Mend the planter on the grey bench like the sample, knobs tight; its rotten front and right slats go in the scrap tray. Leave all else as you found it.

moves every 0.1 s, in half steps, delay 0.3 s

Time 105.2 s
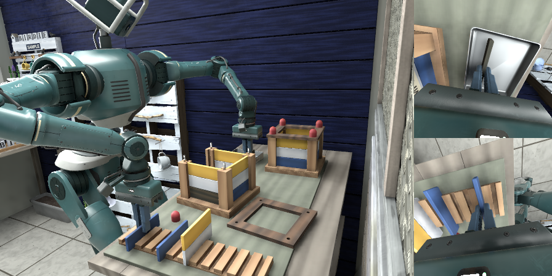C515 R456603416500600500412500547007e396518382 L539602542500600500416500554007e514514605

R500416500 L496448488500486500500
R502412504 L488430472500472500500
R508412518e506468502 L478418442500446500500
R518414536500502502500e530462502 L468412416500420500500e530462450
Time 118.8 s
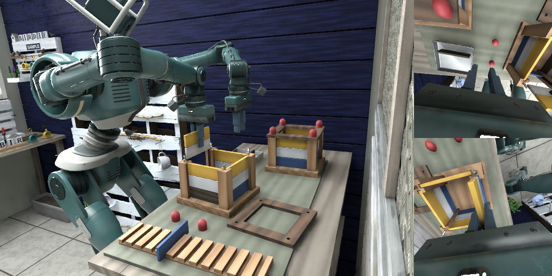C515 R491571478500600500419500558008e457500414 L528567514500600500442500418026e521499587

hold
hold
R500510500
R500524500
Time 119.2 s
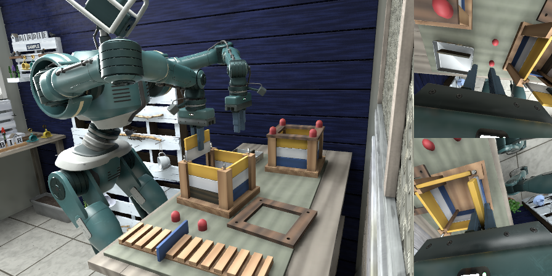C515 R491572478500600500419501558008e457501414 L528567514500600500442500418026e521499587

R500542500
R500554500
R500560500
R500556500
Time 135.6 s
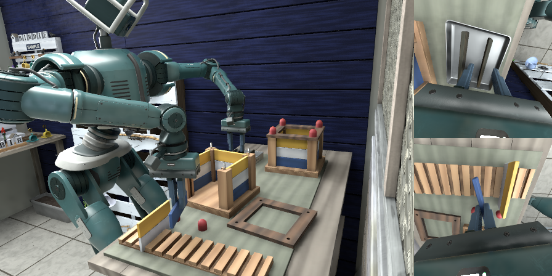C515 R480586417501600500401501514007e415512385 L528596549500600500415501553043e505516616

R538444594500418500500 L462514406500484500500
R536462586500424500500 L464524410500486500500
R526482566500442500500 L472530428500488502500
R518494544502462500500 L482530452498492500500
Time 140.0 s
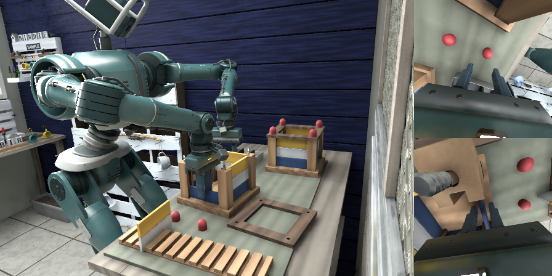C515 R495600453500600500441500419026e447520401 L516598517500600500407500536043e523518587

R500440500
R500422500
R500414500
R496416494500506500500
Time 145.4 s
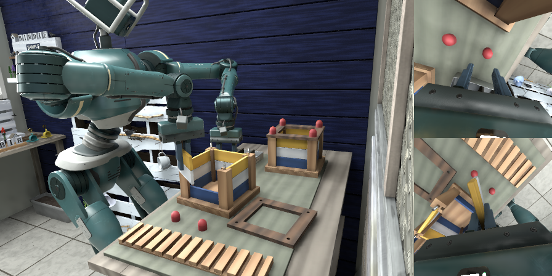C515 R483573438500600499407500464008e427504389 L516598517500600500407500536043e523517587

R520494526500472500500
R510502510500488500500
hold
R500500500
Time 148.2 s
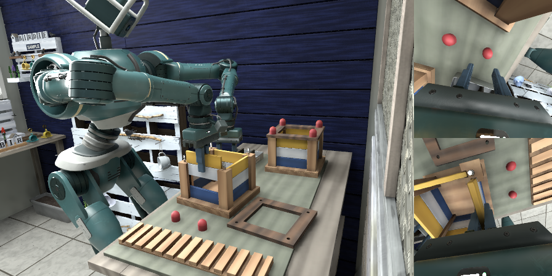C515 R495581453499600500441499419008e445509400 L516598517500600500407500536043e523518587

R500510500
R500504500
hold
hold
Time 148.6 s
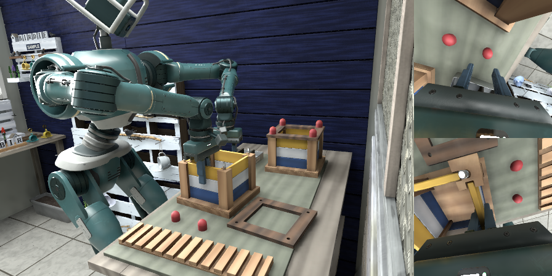C515 R495590453500600500441500419008e446514400 L516598517500600500407500536043e523517587

R500504500500500500518
hold
hold
hold
R500492500
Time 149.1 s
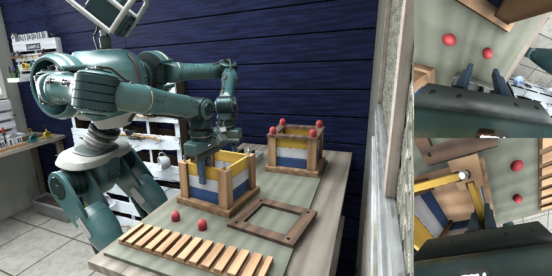C515 R495590453499600500441500419013e446515400 L516598517500600500407500536043e523518587

R500480500e500480500
R500458500e496470498
R500436500
R504424494500508500528
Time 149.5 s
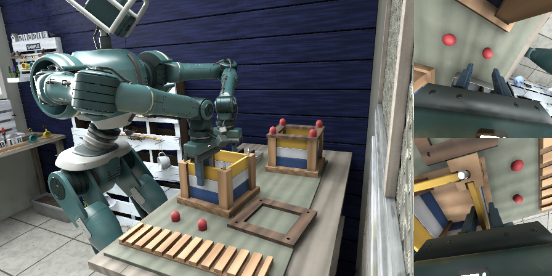C515 R495590453500600500441500419026e446514400 L516598517500600500407500536043e523518587

R514424484500522500500
R528444466500546500500
R546468444500574500500
R558488430500596500500
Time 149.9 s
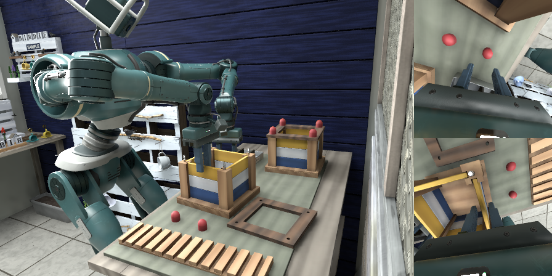C515 R495578453500600500439500420028e445507400 L516598517500600500407500536043e523518587

R564496424500604500500e510496508
R566500422500606500500
R566500420500608500500
R562502424500608500500
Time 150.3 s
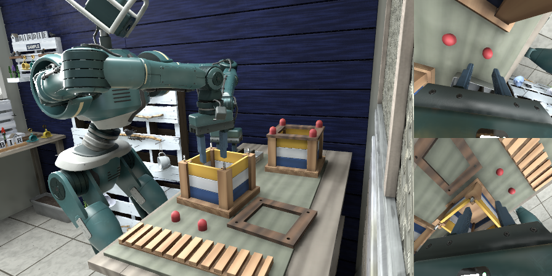C515 R504570442500600500408500460054e444504399 L516598517500600500407500536043e523518587

R558502430500608498500
R544514446498608498500
R528534468498608500500
R514560486500608500500
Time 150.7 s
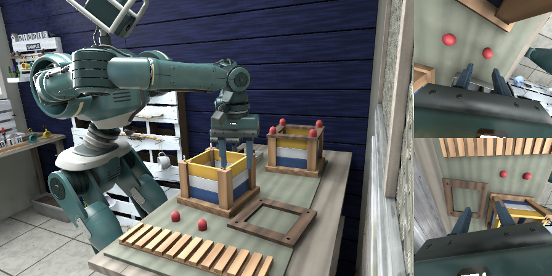C515 R518570425499600500408499538054e448505402 L516598517500600500407500536043e523517587

R504584494500608500500e512532508
R500598498500608500500
R502600502500608498500
R502590502500596498500
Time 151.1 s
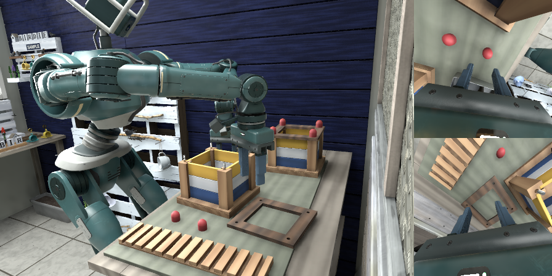C515 R525577417499600500464499593054e452509406 L516598517500600500407500536043e523517587

R500568500500574500500
R500544500500548500500
R500520500500522500500
R500506500500506500500
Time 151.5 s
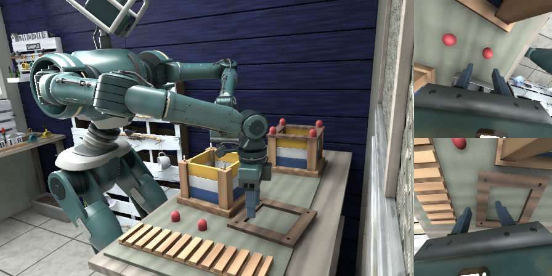C515 R525597417500600501539499592054e454518408 L516598517500600500407500536043e523517587

R500500500
hold
hold
hold
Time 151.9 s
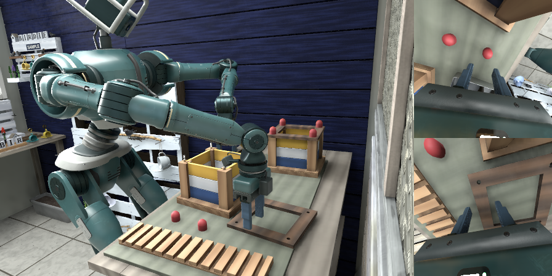C515 R525603417500600501559500581054e455522410 L516598517500600500407500536043e523517587

hold
R498510500500502500500
R498520500
R498530500
R500530500
R498520500
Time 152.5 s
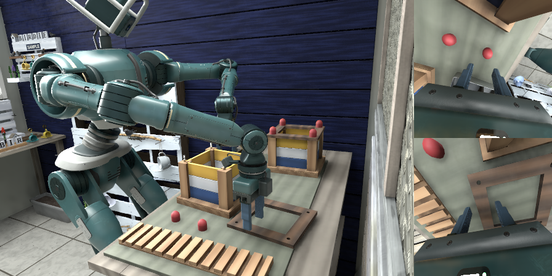C515 R525605417500600501559500581054e455522410 L516598517500600500407500536043e523517587

R500506498
hold
hold
R500500502498500500468
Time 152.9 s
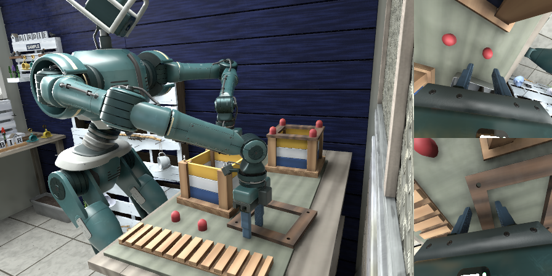C515 R525609417500600501559500580054e456525411 L516598517500600500407500536043e523517587

hold
R500500500500500500500
hold
hold
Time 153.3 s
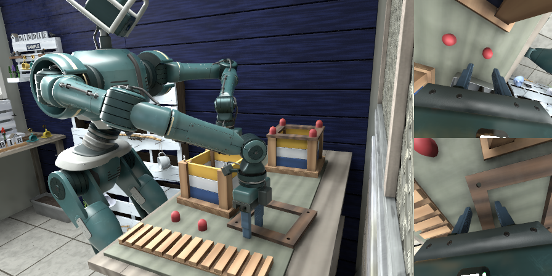C515 R525609417500600500559500580052e456525411 L516598517500600500407500536043e523517587

hold
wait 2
R500490500
R500476500
R502452500
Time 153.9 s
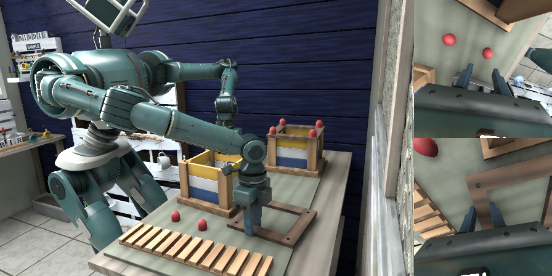C515 R525609417500600500559500580031e456525411 L516598517500600500407500536043e523517587

R500432500
R500420500
R500416502
R500414500
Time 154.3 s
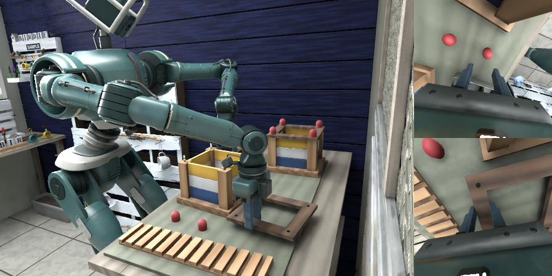C515 R525604417500600500559500580031e455522410 L516598517500600500407500536043e523517587

R498414502
R490416512
R478416526e480444488
R458416548
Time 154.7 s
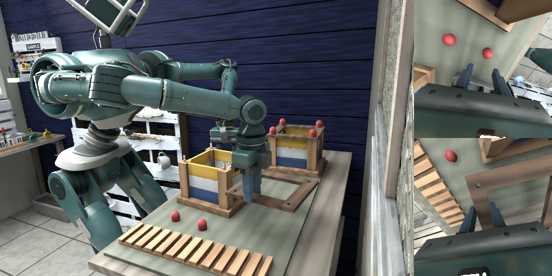C515 R525584417500600500559500580031e453513407 L516598517500600500407500536043e523517587

R442416564
R432422576
R428436582
R426472584502498500500
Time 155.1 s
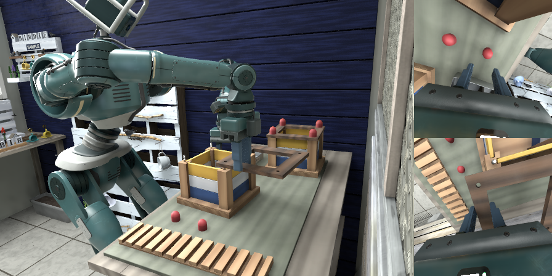C515 R518566425500600500559500580031e448501404 L516598517500600500407500536043e523517587

R428510582
R432546576
R442562568e510510504
R458552550e512504508
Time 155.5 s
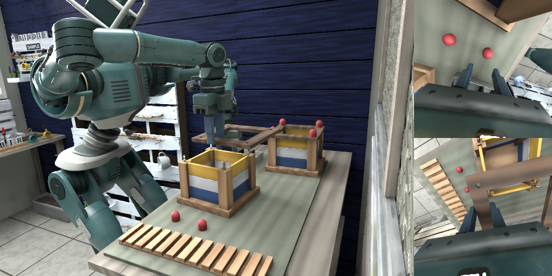C515 R503556442500600500559500581031e441491401 L516598517500600500407500536043e523517587

R476530530e510506506
R490512512
hold
hold
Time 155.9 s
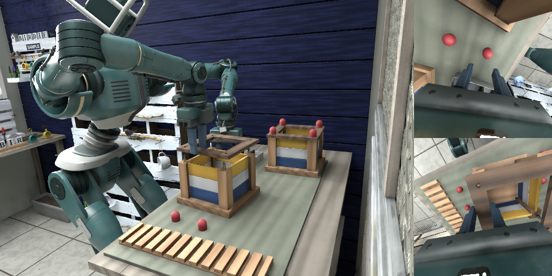C515 R492567454500600500559500581031e442492401 L516598517500600500407500536043e523517587

hold
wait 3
R500506500
R500512500
R500518500
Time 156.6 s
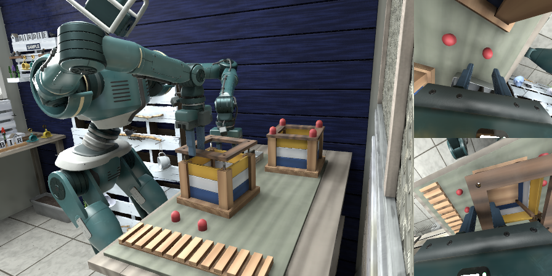C515 R491568455500600500559500581031e442493401 L516598517500600500407500536043e523517587

R500518500
R500512500
R500506500
hold
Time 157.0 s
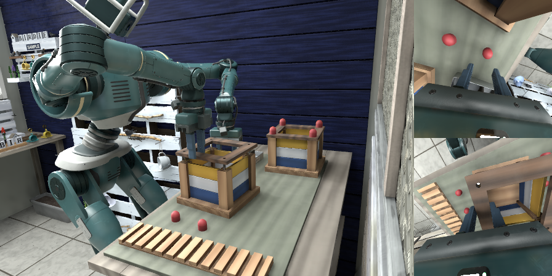C515 R491571455500600500559500581031e443494401 L516598517500600500407500536043e523517587

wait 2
R500504500
R500510500
R500516500
R500520500
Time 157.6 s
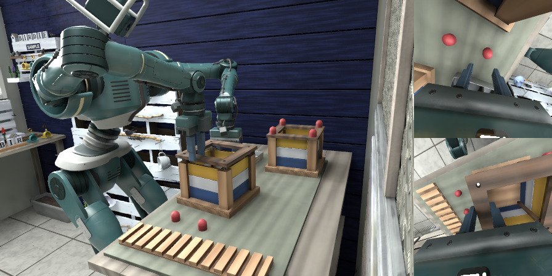C515 R491572455500600500559500581031e443495401 L516598517500600500407500536043e523517587

R500514500
R500506500
hold
hold
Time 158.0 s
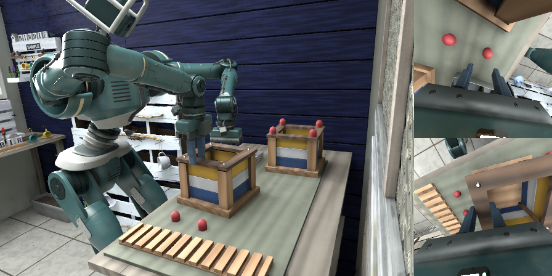C515 R491575455500600500559500581031e444497401 L516598517500600500407500536043e523517587

R500504500500498500522 L494500490
R500502500500498500512 L488500478
R500494500 L484500470
R500480498 L484500470
R500460486500488500500 L488500480
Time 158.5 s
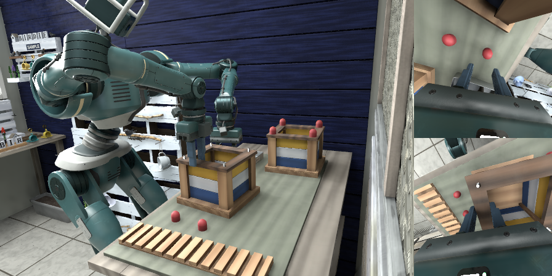C515 R491576455500600500558500581031e444497401 L516598517500600500407500536043e523517586

R502448468500470500500
R504462440498446500500
R504490416500424500500
R505532400500410500500e452532462
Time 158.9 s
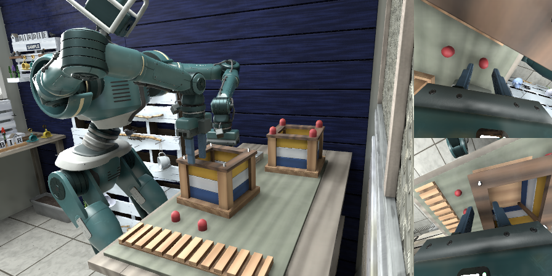C515 R491572454500600500555500583043e442496401 L513598511500600500407500536043e525518580

R507566398500406500500e460540468
R504586418498420500500
R502592440498438500500
R502590468500462500500
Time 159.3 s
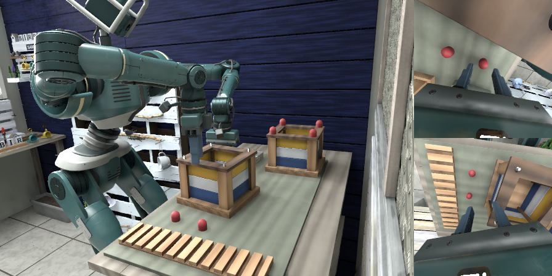C515 R492570438500600500507500600043e433498394 L513598511500600500407500536043e525518580

R502584488500482498500
R502566498
R500544500
R500522500
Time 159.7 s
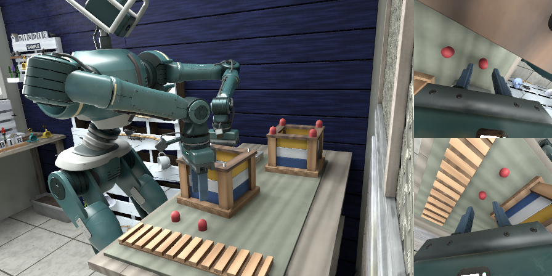C515 R492589424499600500462499592043e430508390 L513598511500600500407500536043e525518580

hold
hold
hold
hold
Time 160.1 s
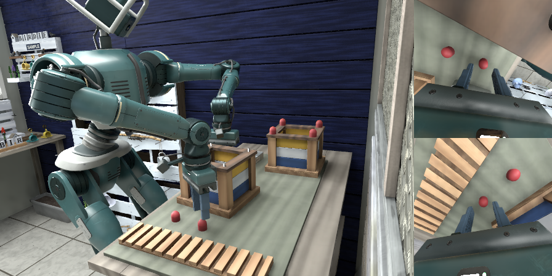C515 R492599424500600500459500591043e432514391 L513598511500600500407500536043e525518580

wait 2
R500510502 L500512498
R500524502 L500524500
R502538502 L500536500e502510492
R502544500 L498542500
R500534500 L500534500
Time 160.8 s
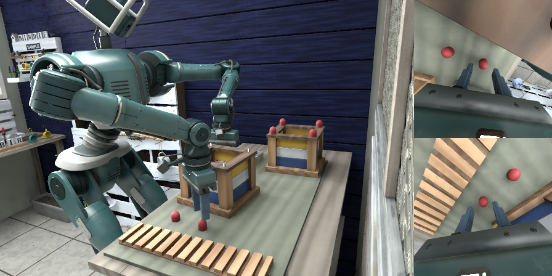C515 R492600424501600500459500591043e432514391 L513599511500600500407500536043e525519580

R500516500 L500518500
R500504500500500500500
hold
R500500500
